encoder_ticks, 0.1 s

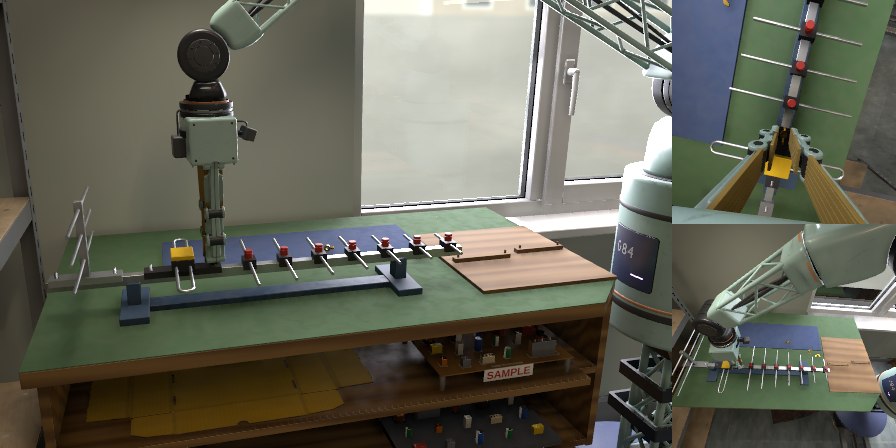R joints 3 56 73 0 50 170, 985 -59 907, 0 0 -100, -11 99 0, 22. Torso joints 157. Base. Camera 1041 1078 1293, -23 -93 -29, -97 24 0
2088,2686,2884,2045,2621,3987,22,157,0,0,2048

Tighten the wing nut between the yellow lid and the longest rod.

2088,2681,2883,2045,2626,3977,22,157,0,0,2048
